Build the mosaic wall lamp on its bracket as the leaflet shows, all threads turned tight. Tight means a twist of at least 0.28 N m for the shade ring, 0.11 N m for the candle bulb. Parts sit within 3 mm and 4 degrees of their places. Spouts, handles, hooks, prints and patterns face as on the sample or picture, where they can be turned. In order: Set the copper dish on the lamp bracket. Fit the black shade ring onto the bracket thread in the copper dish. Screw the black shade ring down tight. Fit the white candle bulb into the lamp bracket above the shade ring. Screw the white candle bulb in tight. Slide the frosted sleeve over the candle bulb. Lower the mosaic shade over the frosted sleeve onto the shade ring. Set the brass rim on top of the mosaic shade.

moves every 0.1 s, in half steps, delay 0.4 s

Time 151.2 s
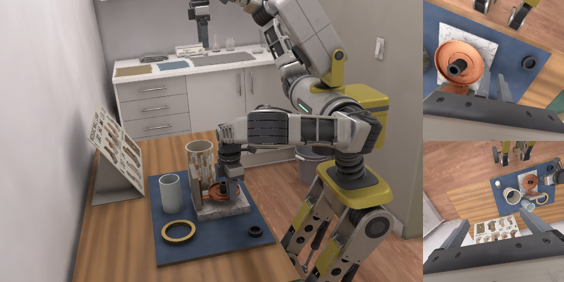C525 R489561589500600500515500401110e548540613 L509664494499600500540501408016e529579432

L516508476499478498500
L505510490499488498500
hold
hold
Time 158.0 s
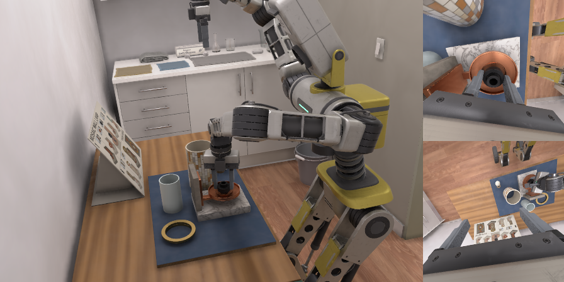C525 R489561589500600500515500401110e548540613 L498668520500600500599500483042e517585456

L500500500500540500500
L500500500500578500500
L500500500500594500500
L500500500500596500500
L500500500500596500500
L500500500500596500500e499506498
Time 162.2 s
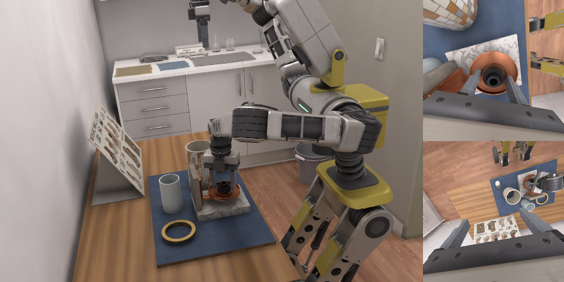C525 R489561589500600500515500401110e548540613 L498668520500600500600500503054e517585457

L500500500500394500500
L500500500500392500500
L500500500500392500500
L500500500500394500500
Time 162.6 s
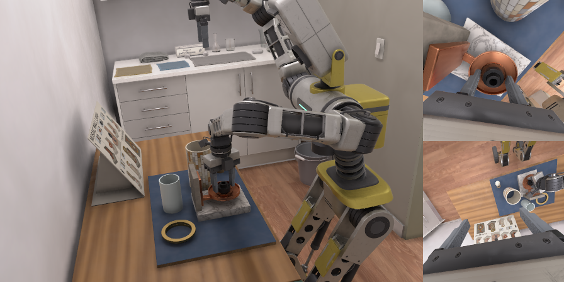C525 R489561589500600500515500401110e548540613 L498668520500600500575500566054e517581458

L500500500500394500500
L500500500500394500500e507474519
L500500500500394500500
L501500502500394500500
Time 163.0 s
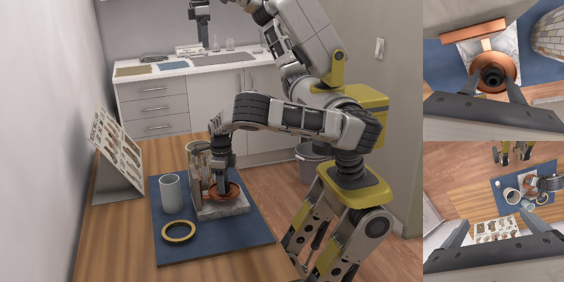C525 R489561589500600500515500401110e548540613 L498668520500600500496500600054e518577461

L500500500500392500500
L500500500500400500500
L500500500500438500500
L500500500500478500500
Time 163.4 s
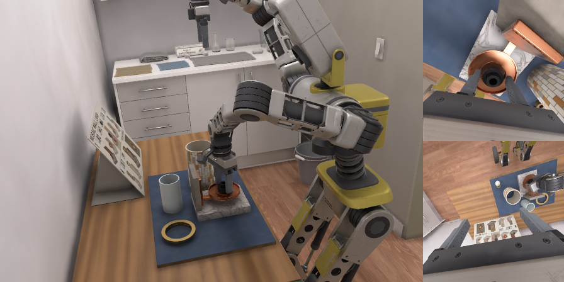C525 R489561589500600500515500401110e548540613 L498668520500600500426500567054e520572465

hold
hold
L500500500500500500485
hold
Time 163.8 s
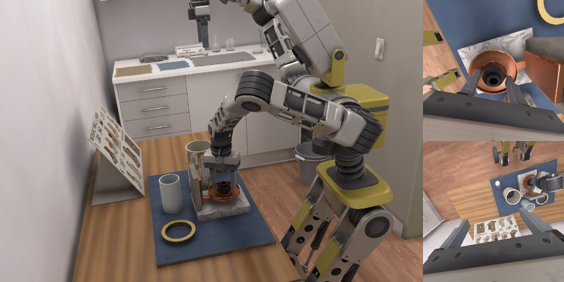C525 R489561589500600500515500401110e548540613 L498668520500600500403500526054e521569468

hold
hold
L500500500500524500500
L500500500500566500497
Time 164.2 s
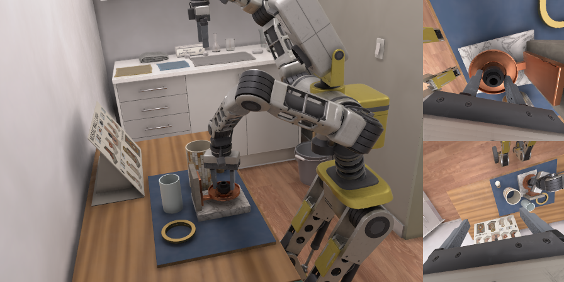C525 R489561589500600500515500401110e548540613 L498668520500600500403500525042e521569468

L500500500500594500497
L500500500500602500497
L498500501500604500497
L498500501500606500500
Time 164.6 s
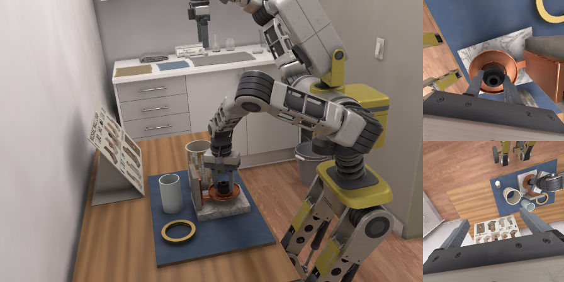C525 R489561589500600500515500401110e548540613 L498668520500600500416500554042e521571466

L498500501500604500500
L498500501500604500500
L498500501500604500500e496516490
L498500501500604500500
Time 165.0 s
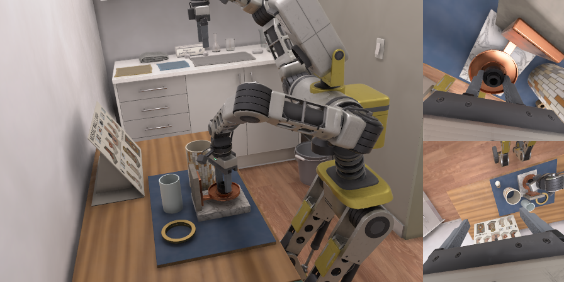C525 R489561589500600500515500401110e548540613 L498668520500600500468500595042e519576462

L499500503500606500500
L499500503500606500500
L499500503500604500500
L499500503500604500500
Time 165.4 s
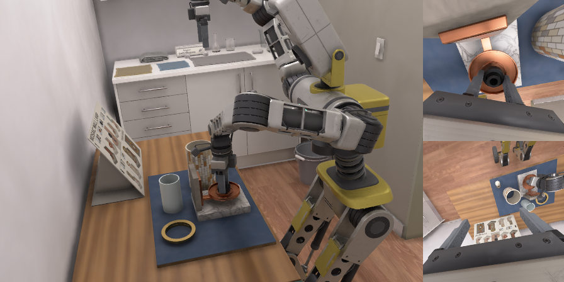C525 R489561589500600500515500401110e548540613 L498668520500600500552500585042e518580459

L499500503500604500500e498510497
L499500503501604502500
L499500503501606502500
L500500504500606500500
